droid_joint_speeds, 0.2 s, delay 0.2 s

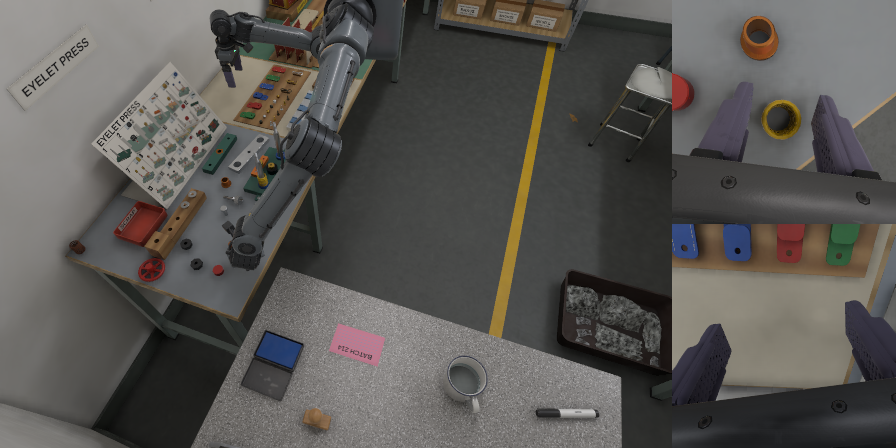R joints 18 -7 -7 92 -13 -111 21, 516 -138 935, 0 0 -100, 0 100 0, 94. L joints 42 86 -96 75 -18 39 -147, 317 581 845, 29 -48 -83, -85 -52 0, 50. Torso joints 512. Base. Camera -63 1172 1919, 9 -55 -83, -99 -12 -4

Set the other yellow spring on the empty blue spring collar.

[0.00, 0.00, 0.00, 0.00, 0.00, 0.00, 0.00, 0.00, 0.00, -0.01, 0.00, -0.02, 0.00, 0.00, 0.00, 0.76, 0.000, 0.000, 0.000, 0.00]
